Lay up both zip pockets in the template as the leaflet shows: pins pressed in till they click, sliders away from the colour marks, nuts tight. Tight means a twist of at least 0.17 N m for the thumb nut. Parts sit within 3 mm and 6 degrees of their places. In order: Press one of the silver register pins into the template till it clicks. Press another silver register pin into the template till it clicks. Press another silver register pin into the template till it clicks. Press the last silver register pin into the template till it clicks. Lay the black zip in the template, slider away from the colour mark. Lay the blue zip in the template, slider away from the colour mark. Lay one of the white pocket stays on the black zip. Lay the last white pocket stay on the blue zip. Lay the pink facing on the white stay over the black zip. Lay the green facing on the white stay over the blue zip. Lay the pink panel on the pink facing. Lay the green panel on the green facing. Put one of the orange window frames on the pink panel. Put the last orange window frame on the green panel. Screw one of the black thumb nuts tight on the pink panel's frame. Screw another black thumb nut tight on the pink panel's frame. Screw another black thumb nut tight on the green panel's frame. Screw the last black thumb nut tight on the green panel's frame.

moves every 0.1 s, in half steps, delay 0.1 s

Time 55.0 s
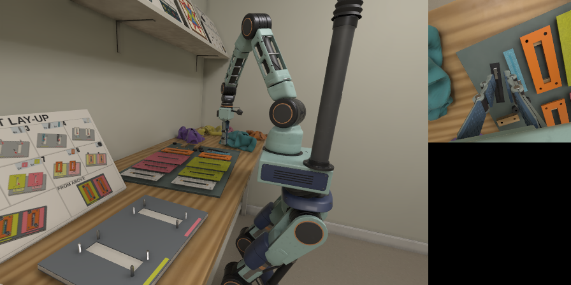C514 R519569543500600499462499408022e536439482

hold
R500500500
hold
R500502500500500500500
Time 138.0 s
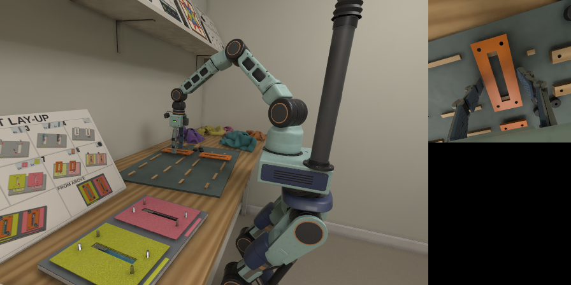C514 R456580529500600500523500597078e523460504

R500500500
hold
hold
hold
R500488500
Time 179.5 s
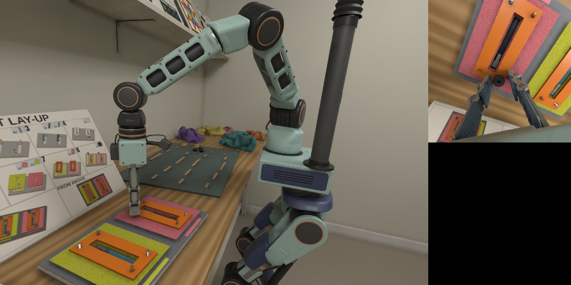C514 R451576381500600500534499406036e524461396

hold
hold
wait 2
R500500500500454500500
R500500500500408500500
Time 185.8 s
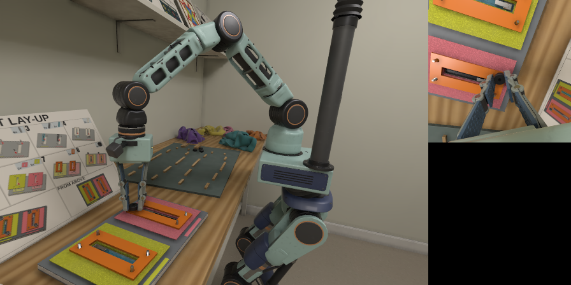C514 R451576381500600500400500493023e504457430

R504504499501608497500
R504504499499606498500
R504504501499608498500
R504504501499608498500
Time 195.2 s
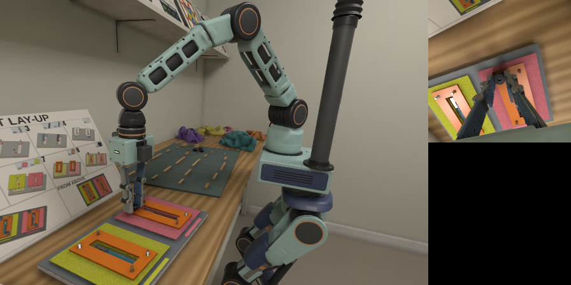C514 R451576382499600500552501585023e514455414

R504506501499608498500
R504506501499608498500
R504506501501608497500
R506506500501608497500e520514459
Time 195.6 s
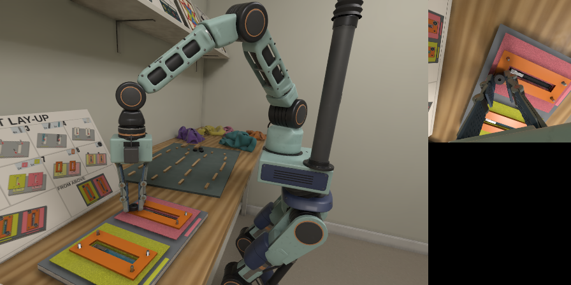C514 R451576381499600499598501520023e517456408

R506506500501608497500
R506506500502608499500
R506508500501610497500
R506508500501610497500
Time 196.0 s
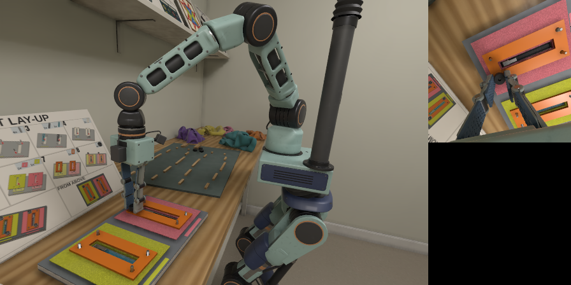C514 R451576381499600500581500441023e522458401

R506506500501602497500
R504506501502564499500
hold
hold
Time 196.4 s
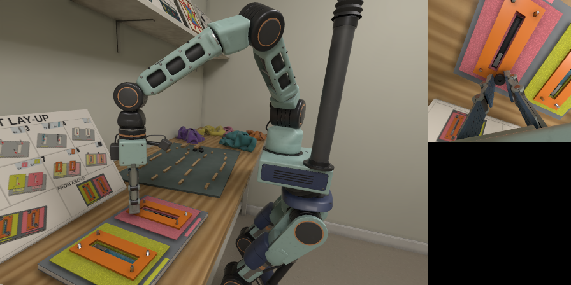C514 R451576381499600500534500406023e525461395

R502504499499500498500
hold
R502504499499500498514
R502504499500500500510
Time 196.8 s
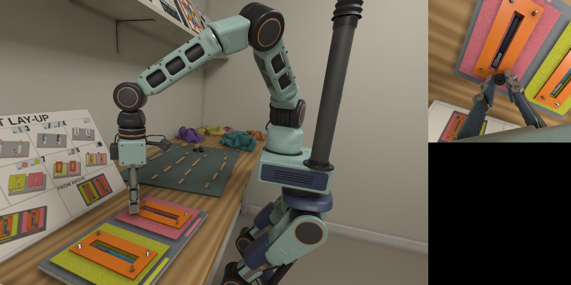C514 R451576381500600500533500406023e525461395

hold
hold
R502502499
R502490499
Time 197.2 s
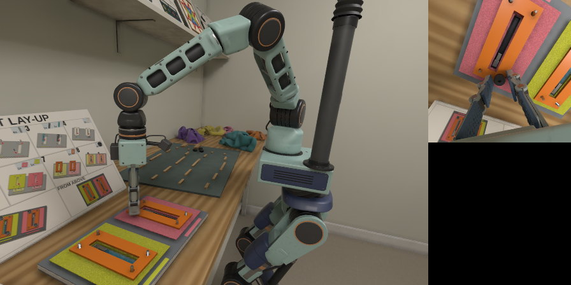C514 R451576381499600500533500406033e525461395

R501472504501496497500
R504452524500484500500
R507446546500472500500
R514464573500466500500
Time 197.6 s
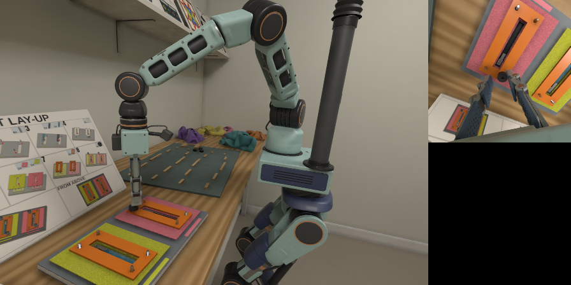C514 R452569385500600500541500409033e526458397

R517490594500464500500
R520500603502466499500
R521498607502466499500
R520498603500466500500
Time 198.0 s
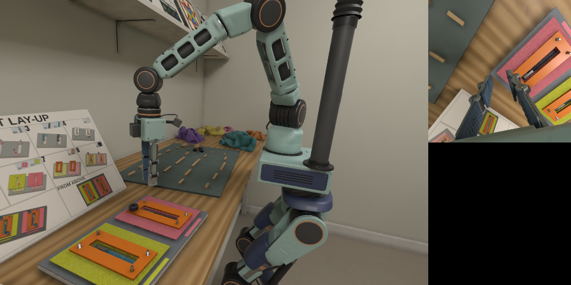C514 R456566405500600500563500423033e528448409

R521500605501466497500
R520500603501466497500
R521500605502464499500
R521500605502466499500
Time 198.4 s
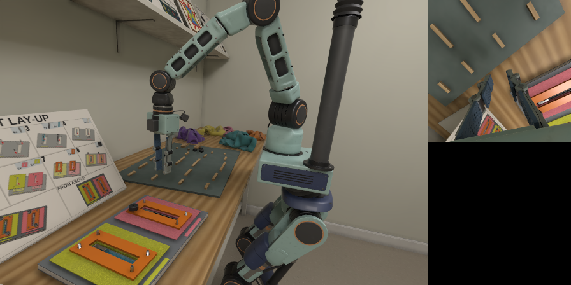C514 R461566428500600499581500442033e528442422

R520500603502466499500
R521500605502466499500
R521500605502466499500
R521498605500466500500
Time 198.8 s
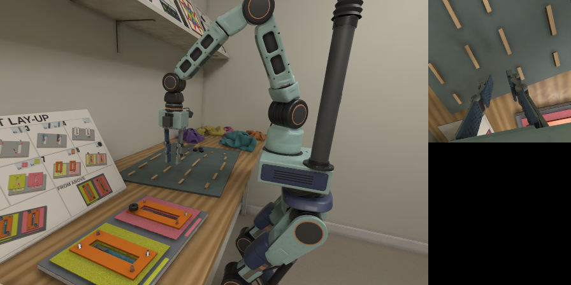C514 R465566451500600500594500465033e528438433

R520500603500466500500
R521500605502464499500
R521500605502464499500
R521500605502466499500
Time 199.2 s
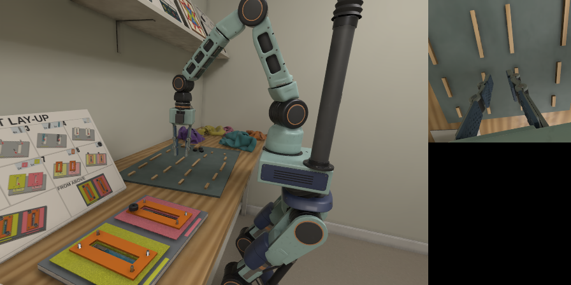C514 R470566474500600499600500492033e527437445

R522500604502466499500
R522500604502466499500
R521500605502466499500e487510542
R522502604500466500500e486512545
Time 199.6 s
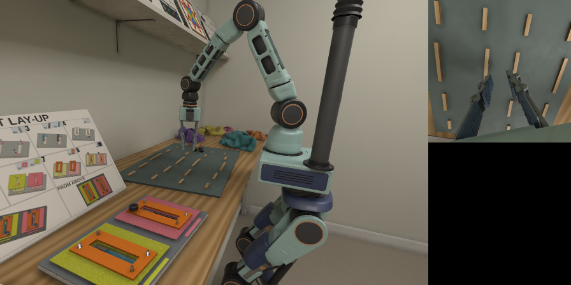C514 R475566498500600500598500518033e526438456

R522500602500466500500
R521500605502466499500
R522502602502466499500
R522500604502464499500
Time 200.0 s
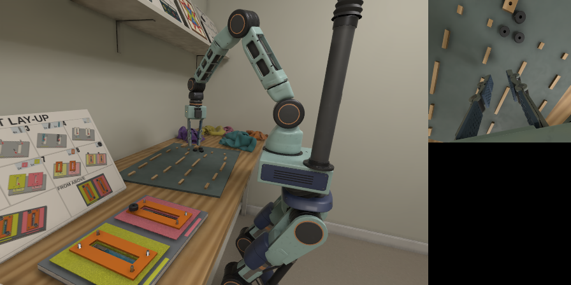C514 R479566520500600499590500543033e523441467

R521500605500464500500
R520506603501466502500
R519514595501466502500
R513530565503466501500
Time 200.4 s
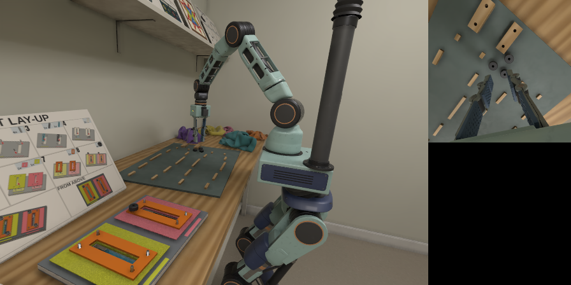C514 R484567543500600499576501565033e521446481

R508544535502468499500
R502532512502480499500
hold
hold
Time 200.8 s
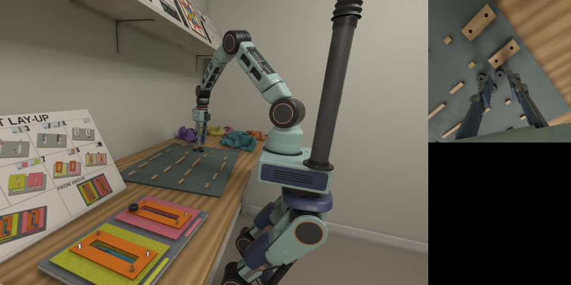C514 R485574551500600500562500579033e520452490

hold
R500514500
R500528500
R498530501
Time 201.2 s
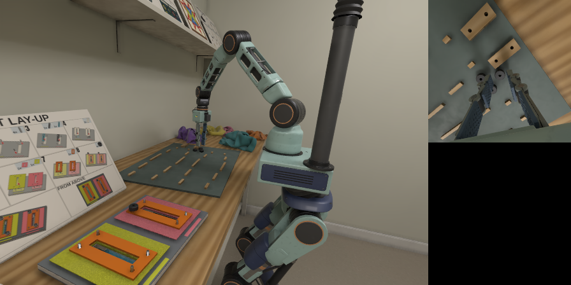C514 R486576550500600500562500578033e520452490

R498522501
R500514500
R500508500
R500504500
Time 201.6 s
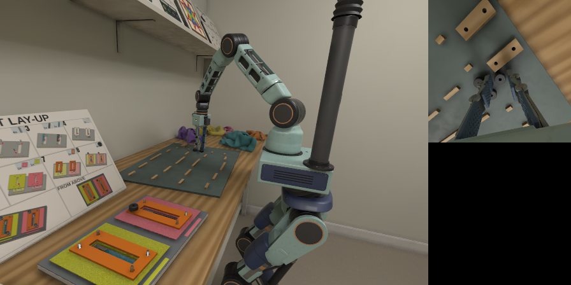C514 R485580550501600500562500578033e518454492

hold
hold
R500500500500500500485
hold
hold
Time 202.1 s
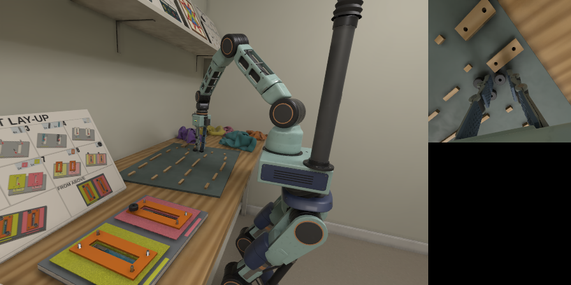C514 R485581550500600500562500578033e518455492

hold
hold
hold
R500498500500500500494
hold
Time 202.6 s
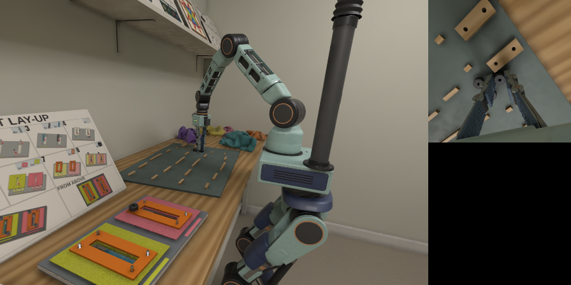C514 R485581550500600500562500578023e518455492

R500500500
hold
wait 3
R500486500
R500472500500498500500
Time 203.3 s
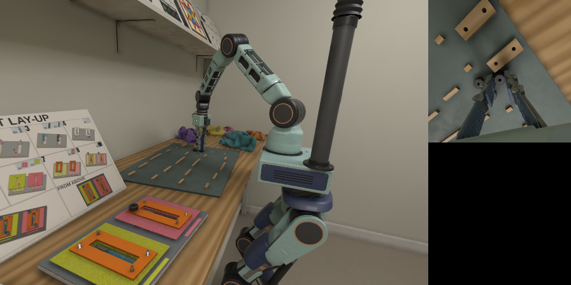C514 R485580550501600500562500578023e518455492

R500464500500484500500
R501464497500470500500
R501460489500464500500
R501460478500464500500
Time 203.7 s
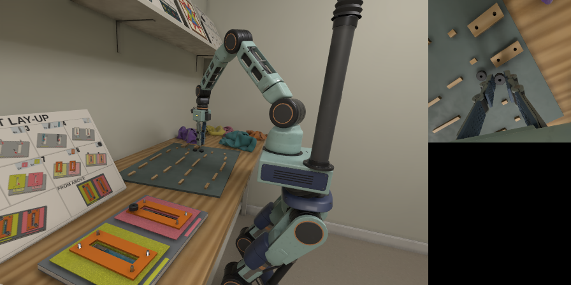C514 R485572550500600500549500587023e521451490

R499466466500464500500
R500476456499462498500
R501486451499462498500
R500494449498464501500
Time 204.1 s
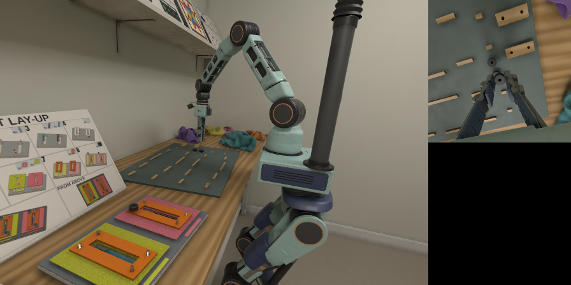C514 R486566542500600501523499597023e527445485

R500498449498464501500
R500500449500464500500
R499500448500464500500
R499500448499462498500
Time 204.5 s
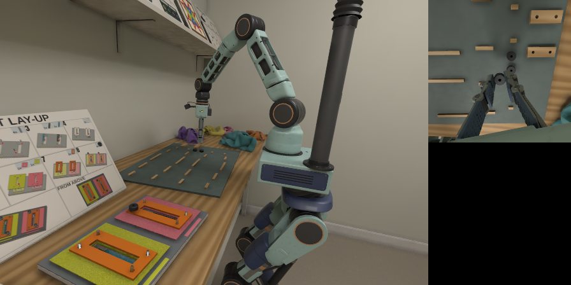C514 R486565530500600501495499600023e531441481

R499500448497462499500
R500500449498464501500
R500498449500464500500
R499498448500464500500
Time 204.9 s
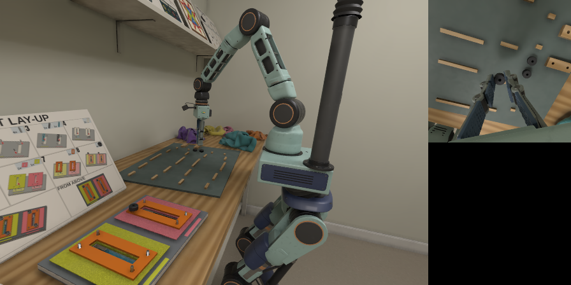C514 R486565519500600500466500594023e534438477

R499500448500464500500
R499500448498464501500
R501500447497462499500
R500500449499462498500
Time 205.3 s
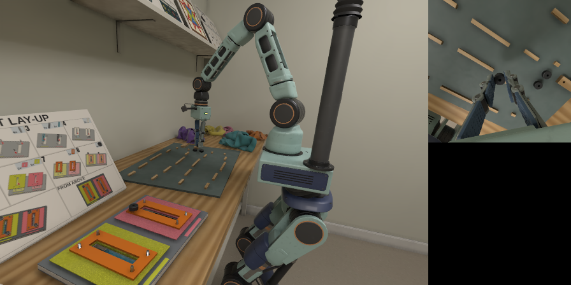C514 R486565507500600500442500581023e537435472

R500500449500464500500
R499500448500464500500
R501498447500464500500
R501500447498464501500
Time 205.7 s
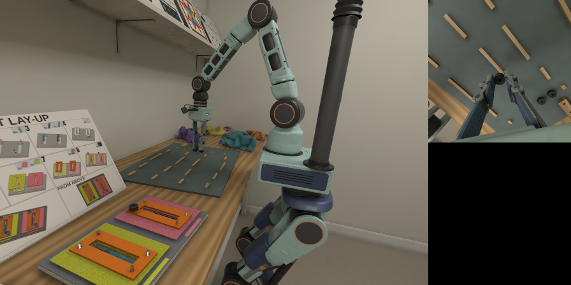C514 R486565496500600500421500561023e540433469

R500500449498464501500
R500500449500462500500
R499500446500462500500
R499500448500464500500
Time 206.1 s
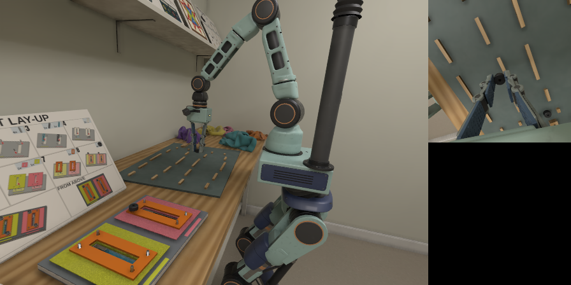C514 R486565484500600500407500536023e542432465

R501500447497464499500
R501500447497464499500
R499500448500462500500
R499500452500466500500
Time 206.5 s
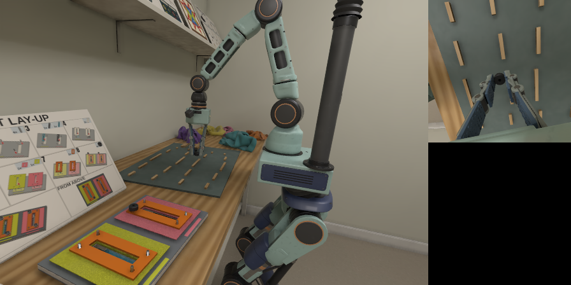C514 R486565473500600500400500509023e543431462

R501500470498480501500
R501500491
hold
R500500500500500500500
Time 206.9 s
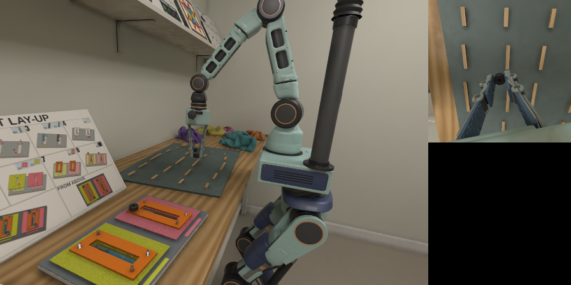C514 R486565468500600499400500496023e544431461

R499500496502498499500
R499500479502484499500
R501500458500470500500
R501500447500464500500
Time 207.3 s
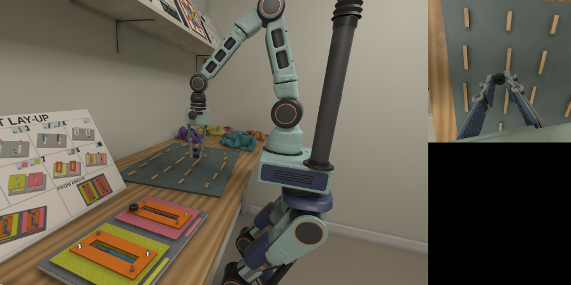C514 R486565464500600500401500487023e544431460

R501500447500464500500
R499500448498462501500
R499500446498462501500
R499500448498464501500
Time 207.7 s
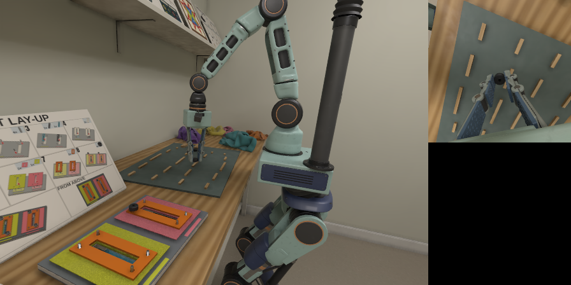C514 R486565453500600500409500460023e544430458

R501500447498464501500
R501500447500464500500
R501500447500462500500
R499500448498464501500
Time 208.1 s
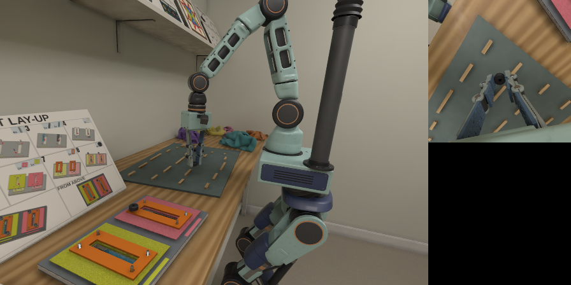C514 R486565441500600501424500435023e543430456

R499500448498464501500
R499500448500462500500
R501500447500462500500
R502500449498464501500e489504485
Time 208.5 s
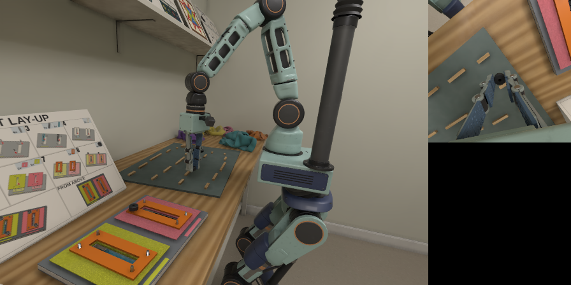C514 R486565430500600500445500416023e540431454

R502498449498464501500
R501498447500464500500
R501500447500464500500
R499502448498464501500
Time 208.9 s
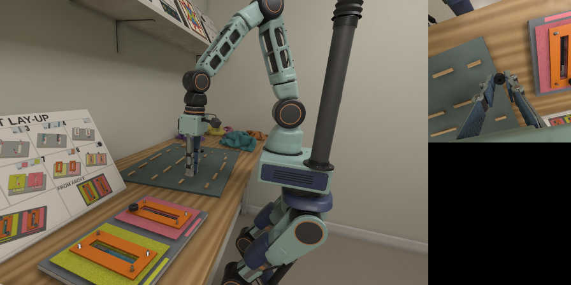C514 R486565418500600500471500404023e538432451

R499500448498464501500
R502500449500464500500
R502500449500464500500
R501500447498462501500
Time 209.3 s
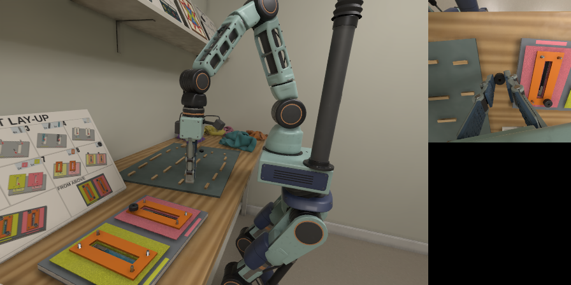C514 R486565407500600500499500400023e533434449

R499500448498462501500
R501500447500464500500
R501500447500464500500
R499500448498464501500
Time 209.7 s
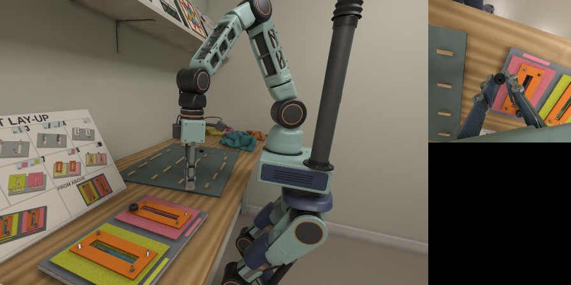C514 R486565395500600500527500404023e528437446

R500500449498464501500
R502504449498464501500
R501510453500464500500
R501520464500462500500
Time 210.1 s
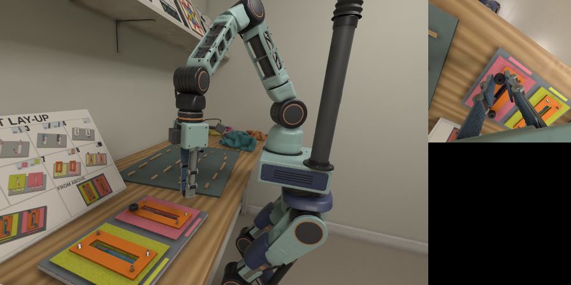C514 R487566384500600500553500415023e522440443

R501528477498462501500
R499528490499464503500
R499522496499468503500
R501512497500480500500
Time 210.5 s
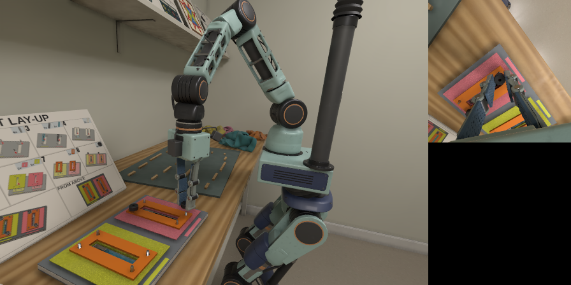C514 R486572379500600500575500434023e515445441

hold
hold
R501500502500500500500
hold
R499504503
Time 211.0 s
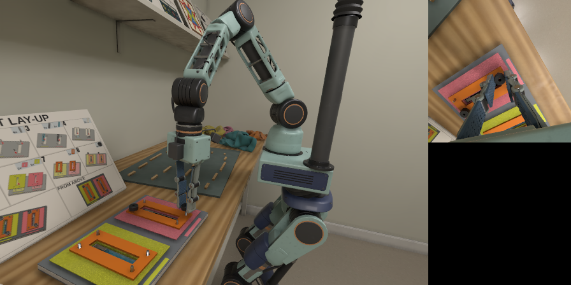C514 R487573379500600500579500438023e513446441

R499506503
R500508500
R500508500
R500506500
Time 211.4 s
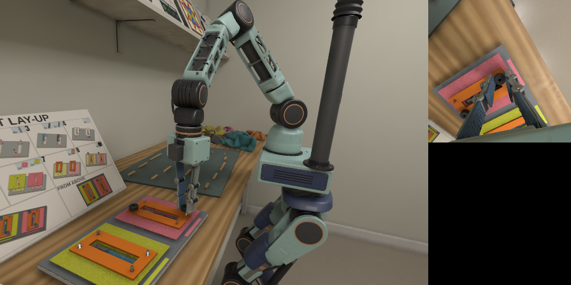C514 R486574380500600500579500438023e513447441

R500506500
hold
hold
hold
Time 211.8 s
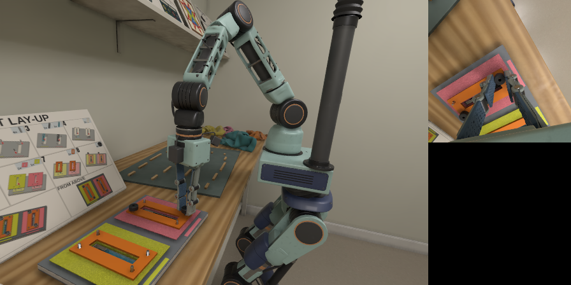C514 R487575380500600500579500438023e512447440

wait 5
R499502498
R497504499500508500500
R497504499500546500500
R497502499500586500500
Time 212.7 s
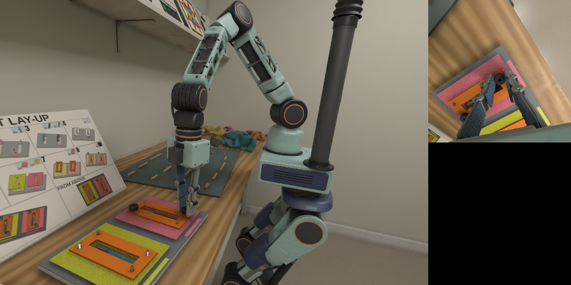C514 R487576380500600500574500432023e512447440

R497500499500604500500
R497500499500608500500
R498500501500610500500
R498500501500610500500
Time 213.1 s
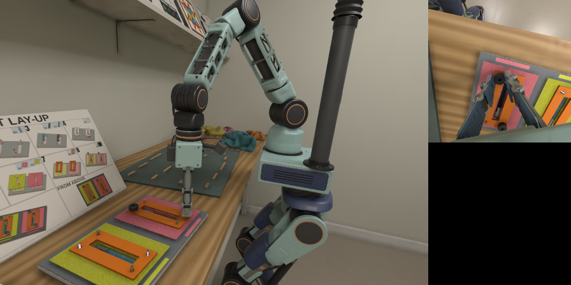C514 R487576380500600500505500400023e517445435

R498500501500610500500e530490469
R499500503500610500500
R499500503502610499500
R499502503502610499500
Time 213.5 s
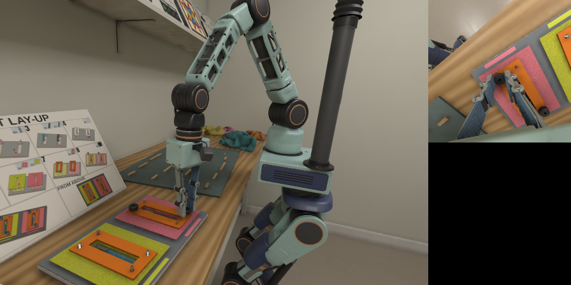C514 R486576379500600499429500429023e522443429

R499502504502610499500
R499502504502608499500
R501502504501610497500
R501502504499608498500
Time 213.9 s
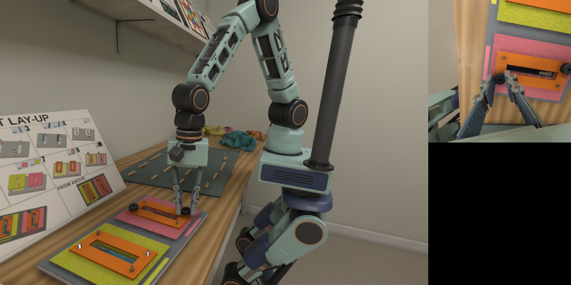C514 R486575379500600500400500505023e527442423

R501502504501608497500
R503502503501608497500
R504502505502610499500
R503502503502608499500
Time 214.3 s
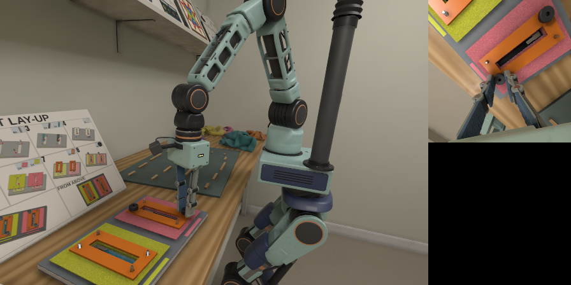C514 R486575379500600500437500578023e531441419

R503502503499608498500e524502471
R503502503499610498500
R503502503502608499500
R503502503502608499500
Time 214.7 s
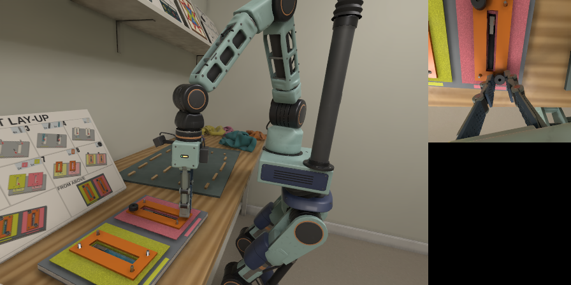C514 R486575379500600499515501599023e536442413

R503502503501608497500
R503502501501608497500
R503502501502608499500
R503502501502606499500
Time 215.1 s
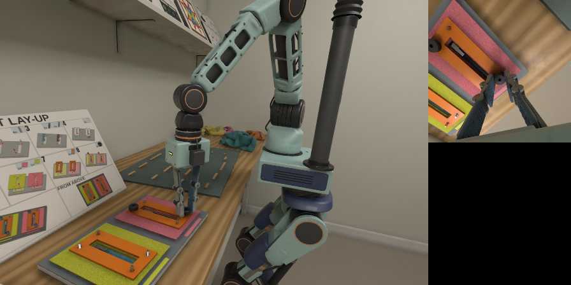C514 R486575379500600500584500555023e540443407

R503502501500606500500
R503502501500608500500
R501502502502608499500
R501502502502608499500
